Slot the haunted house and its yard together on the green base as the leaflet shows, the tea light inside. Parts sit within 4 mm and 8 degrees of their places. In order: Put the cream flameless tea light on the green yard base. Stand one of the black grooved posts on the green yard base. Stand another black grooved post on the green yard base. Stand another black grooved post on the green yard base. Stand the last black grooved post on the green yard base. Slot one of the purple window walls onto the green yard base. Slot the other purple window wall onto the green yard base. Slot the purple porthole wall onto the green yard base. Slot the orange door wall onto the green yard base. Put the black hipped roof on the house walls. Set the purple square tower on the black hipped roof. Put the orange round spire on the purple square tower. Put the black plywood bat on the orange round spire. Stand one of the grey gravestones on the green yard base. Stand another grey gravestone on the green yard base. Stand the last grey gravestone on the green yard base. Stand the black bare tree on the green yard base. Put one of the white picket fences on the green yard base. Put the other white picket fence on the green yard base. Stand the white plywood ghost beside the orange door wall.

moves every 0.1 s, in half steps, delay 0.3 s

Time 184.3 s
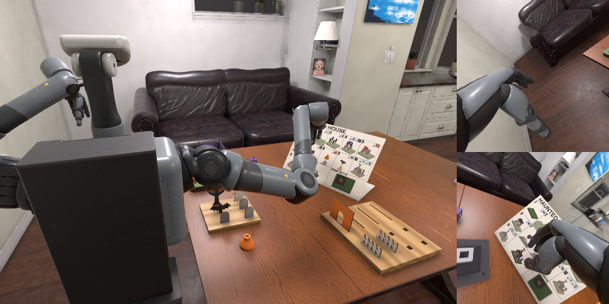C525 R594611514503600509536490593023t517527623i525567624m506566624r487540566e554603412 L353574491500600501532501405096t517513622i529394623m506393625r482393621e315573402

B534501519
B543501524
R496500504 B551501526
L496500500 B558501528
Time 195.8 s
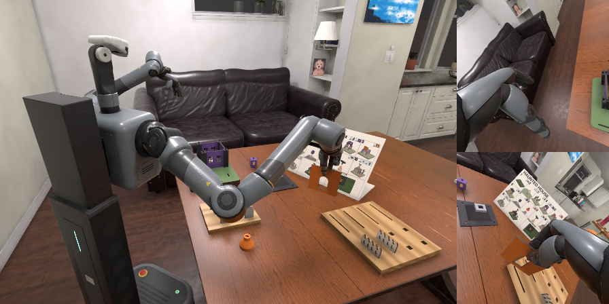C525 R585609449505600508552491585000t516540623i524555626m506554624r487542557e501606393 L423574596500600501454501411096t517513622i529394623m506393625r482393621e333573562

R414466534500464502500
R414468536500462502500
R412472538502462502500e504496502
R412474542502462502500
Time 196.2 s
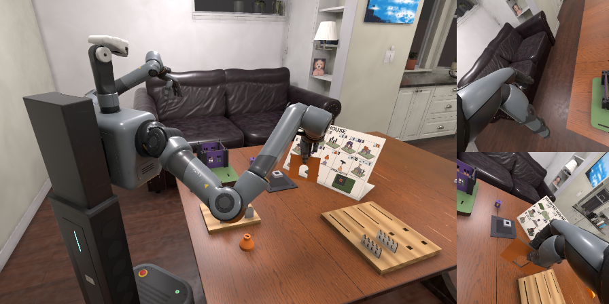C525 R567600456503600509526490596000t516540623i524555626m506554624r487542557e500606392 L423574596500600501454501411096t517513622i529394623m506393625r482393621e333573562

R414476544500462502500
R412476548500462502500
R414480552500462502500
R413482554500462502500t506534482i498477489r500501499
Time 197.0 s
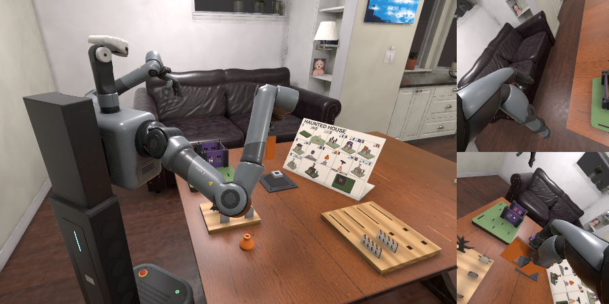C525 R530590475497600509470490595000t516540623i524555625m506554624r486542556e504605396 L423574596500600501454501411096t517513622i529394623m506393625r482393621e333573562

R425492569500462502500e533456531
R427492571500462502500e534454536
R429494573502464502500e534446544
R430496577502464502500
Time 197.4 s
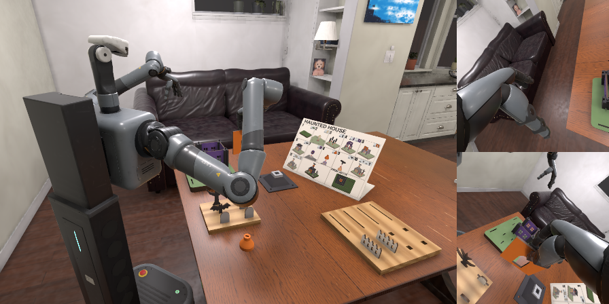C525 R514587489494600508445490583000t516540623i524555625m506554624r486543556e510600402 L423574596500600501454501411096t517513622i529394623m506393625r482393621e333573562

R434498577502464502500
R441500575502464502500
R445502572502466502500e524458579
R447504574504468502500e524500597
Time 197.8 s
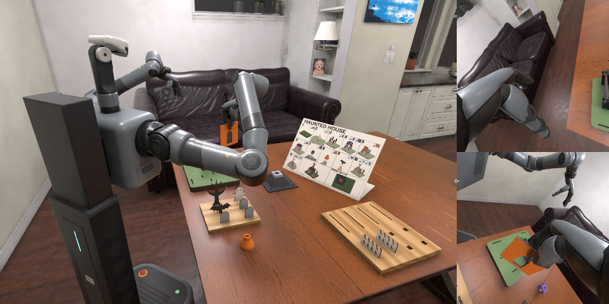C525 R499586504492599505424490565000t516540623i524555625m506554624r486543556e518587411 L423574596500600501454501411096t517513622i529394623m506393625r482393621e333573562

R446508578504466502500e517526621
R448510582502464500500e508532628
R446510582502464500500
R446516578500464500500
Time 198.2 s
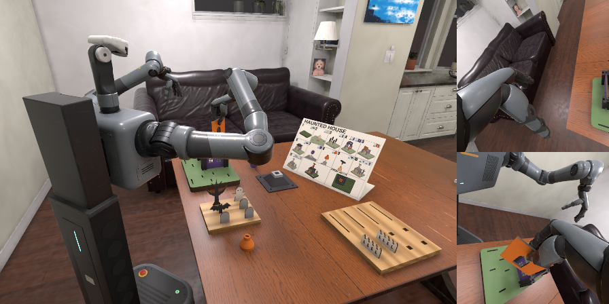C525 R487587519489599503410489543000t516540623i524555625m506554624r486543556e524578428 L423574596500600501454501411096t517513622i529394623m506393625r482393621e333573562

R451518574502462500500
R455522570502462500500
R459524566502464500500
R461528562502464500500
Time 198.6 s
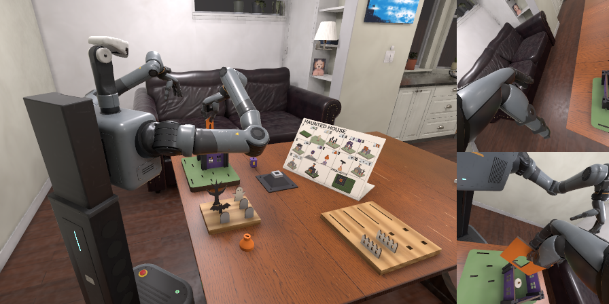C525 R476590536489599500402489516000t516540623i524555625m506554624r486543556e523584456 L423574596500600501454501411096t517513622i529394623m506393625r482393621e334573562

R466534555500464500500
R472540545500464498500e459492562
R478544535502464498500e468478549
R487546521502470500500e481478529
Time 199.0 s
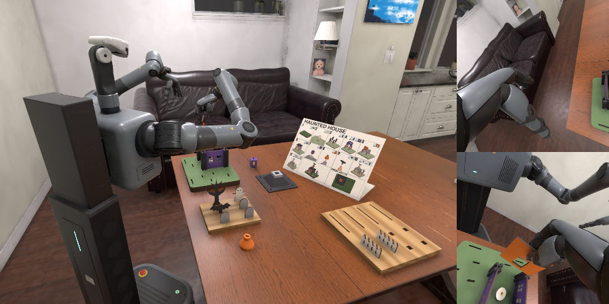C525 R467596550488599497401488488000t516540623i524555625m506554624r486543556e515586478 L423574596500600501454501411096t517513622i529394623m506393625r482393621e334573562

R494544510502476500500e487488519
R500536504e496498506
R500524500
R500512498500500500500
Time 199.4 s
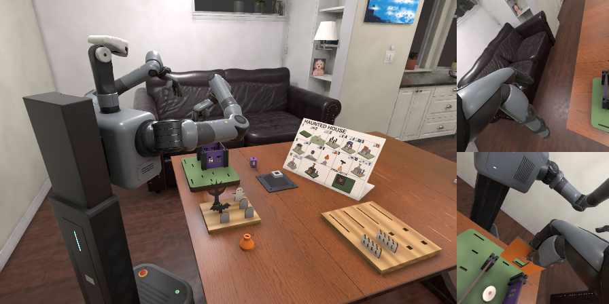C525 R463606557489599495407488465000t516540623i524555625m506554624r486543556e508583488 L423574596500600501454501411096t517513622i529394623m506393625r482393621e333573562

hold
hold
R500504498500502500500
R502508498500504502500
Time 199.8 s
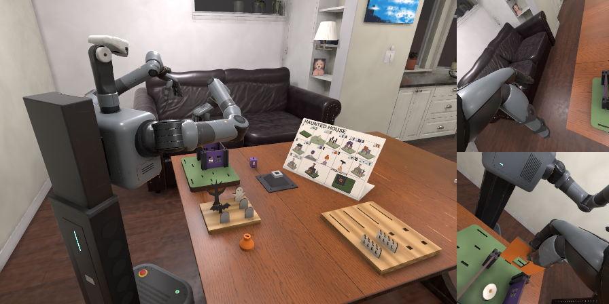C525 R463610557489599495409488461000t516540623i524555625m506554624r486543556e507583489 L423574596500600501454501411096t517513622i529394623m506393625r482393621e333573562

R502508496
R502508496500502502500
R500510496
R500510498
R500508500
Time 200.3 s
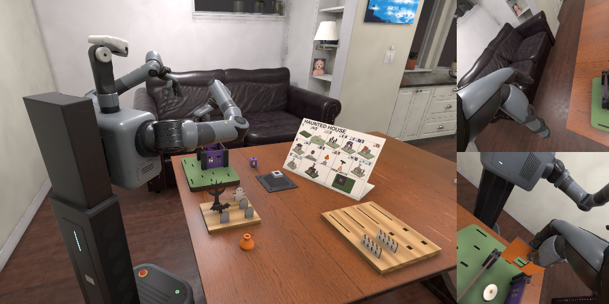C525 R463611557488599495408487463000t516540623i524555625m506554624r486543556e508584488 L423574596500600501454501411096t517513622i529394623m506393625r482393621e333573562

R500508500
R500508500
R500508500
hold
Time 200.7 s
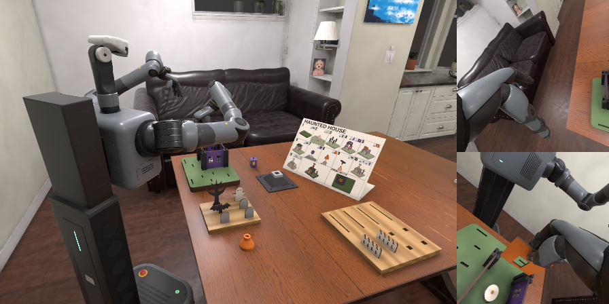C525 R463613556488599495408487463000t516540623i524555625m506554624r486543556e508586487 L423574596500600501454501411096t517513622i529394623m506393625r482393621e333573562

hold
hold
R500508500
R500520500
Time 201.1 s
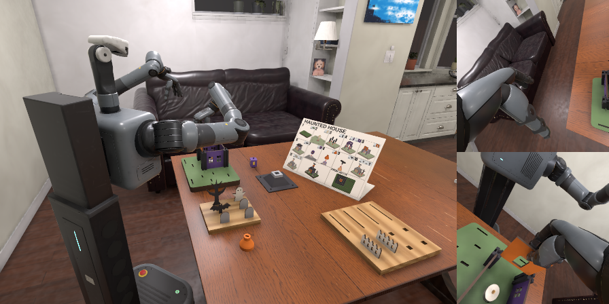C525 R463615556488599495408487463000t516540623i524555625m506554624r486543556e508586487 L423574596500600501454501411096t517513622i529394623m506393625r482393621e333573562

R500530500
R500536500
R500542500
R500546498
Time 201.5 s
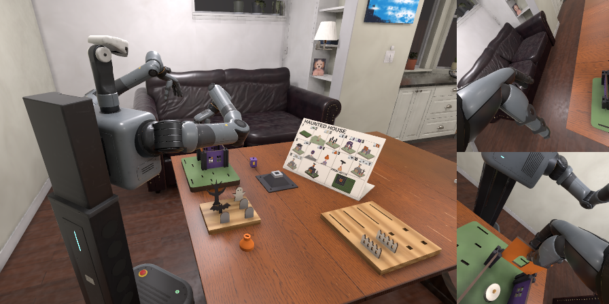C525 R463618556488599495408487463000t516540623i524555625m506554624r486543556e508587487 L423574596500600501454501411096t517513622i529394623m506393625r482393621e333573562

R500548498
R500548500
R500544500e498512498
R500536500
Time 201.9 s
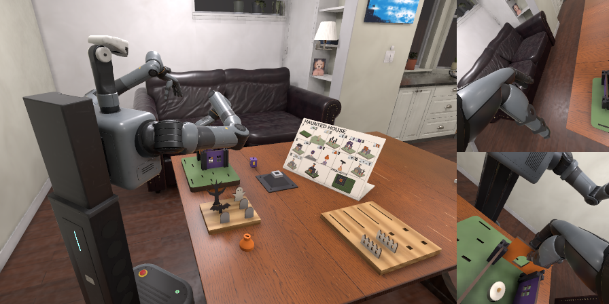C525 R463627556488599495408486463000t516540623i524555625m506554624r486543556e507591486 L423574596500600501454501411096t517513622i529394623m506393625r482393621e333573562

R502526500
R500518500i498476488
R500512500
R500510500
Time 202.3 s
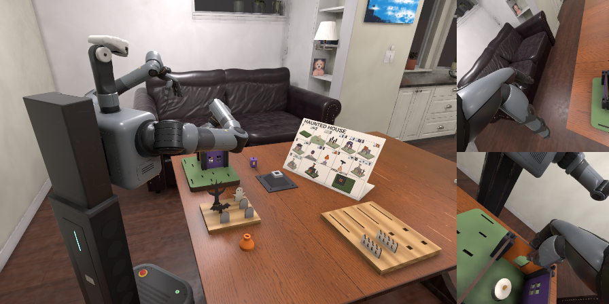C525 R463636556488599495408486463000t516540623i524555625m506554624r486543556e507595486 L423574596500600501454501411096t517513622i529394623m506393625r482393621e333573562

hold
hold
R500500500t505526488i499482492m500488494
R500498500t502509497i499494498m500496498
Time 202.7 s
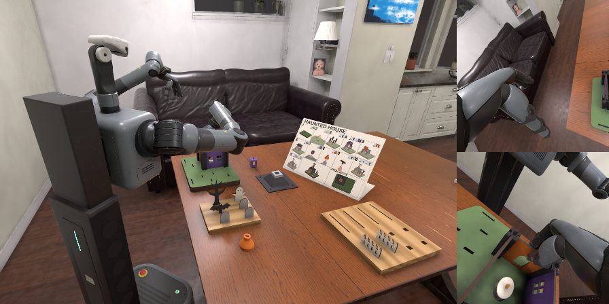C525 R463639556487599495408486463000t516540623i524555625m506554624r486543556e506596485 L423574596500600501454501411096t517513622i529394623m506393625r482393621e333573562

Rt500499500i500501500m500501500
Rt500499500
Rt500499500i500502500m500502500
R500496500t500499500i500502500m500502500
R500488500t500495500i501507500m500506500r500499502
R500476500500502500500t500489500i501510499m500510500r500499505
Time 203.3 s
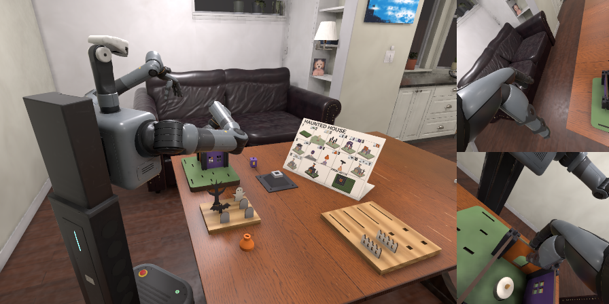C525 R463638556488599495408486463003t516537624i524557626m506556625r486543556e506596485 L423574596500600501454501411096t517513622i529394623m506393625r482393621e333573562

R500460498500504500500t500485500i501513499m500515500r500499506
R500450498500508500500t500483500i501515499m500517500r500499505
R504458496500520500500t500483500i502516500m500518500r500499505
R510470494500532500500t500485500i501515500m500515500r500499504
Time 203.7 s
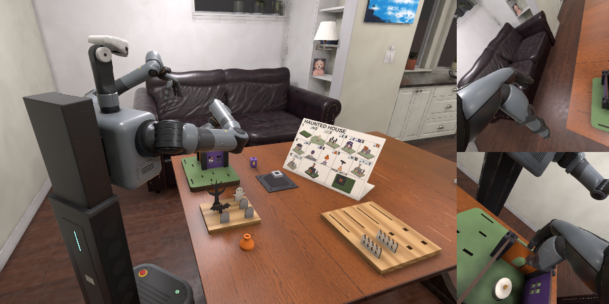C525 R463635556488599495408487464018t517530624i525565625m506564624r487542559e507595485 L423574596500600501454501411096t517513622i529394623m506393625r482393621e333573562

R518478493500536500500m500508500e532488457
R524478491500536500500r500500502
R529482489500536500500m500501500r500500501
R531486489500536498500
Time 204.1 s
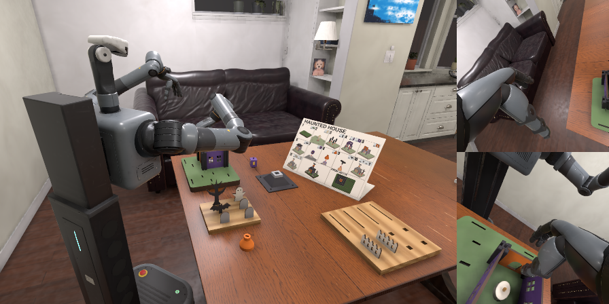C525 R465627556488599497403487481058t516510624i527584625m506585625r487540565e510593481 L423574596501600500454501411096t517513622i529394623m506393625r482393621e333573562

R535488490500536498500
R538488490500536500500
R540490490500536500500
R542492490500536500500
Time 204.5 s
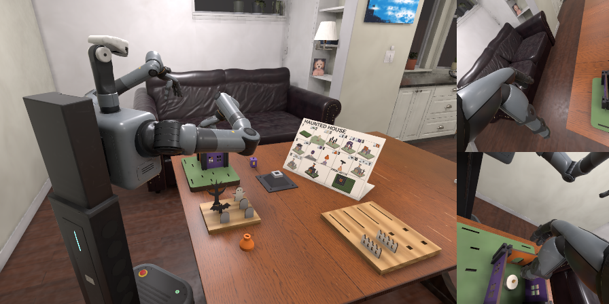C525 R471623554489599500401489507063t516507624i527587625m506587625r487540567e517590471 L423574596501600500454501411096t517513622i529394623m506393625r482393621e333573562

R543494486500534500500
R545494486500536500500
R545496484500536498500
R545498484498536498500e510476448
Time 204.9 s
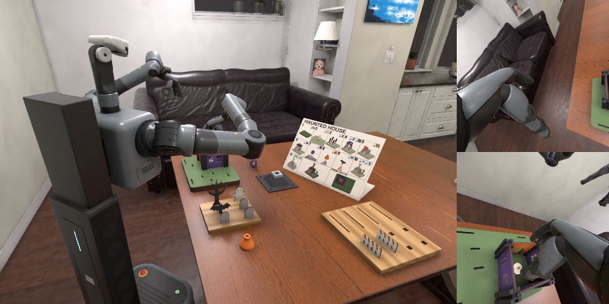C525 R480621552489599503407489534063t516507624i527587625m506587625r487540567e521589460 L423574596500600500454501411096t517513622i529394623m506393625r482393621e333573562

R547498484498536500500e508474446
R549498484500536500500e506472444
R547500484500536498500e502478450
R547500482498536498500e500478454
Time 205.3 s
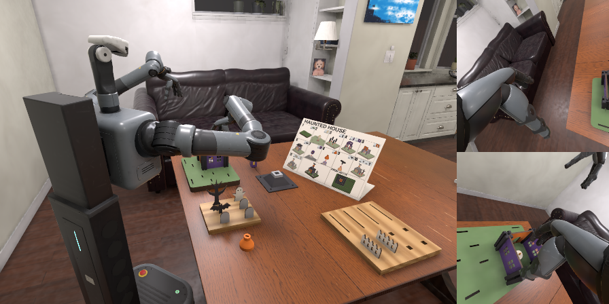C525 R490620548492600505419491558064t516507624i527587625m506587625r487540567e524585448 L423574596500600501454501411096t517513622i529394623m506393625r482393621e333573562

R549502482500536500500e498474456
R549504482500536500500e498470456
R549502484500536500500
R549504484498536500500
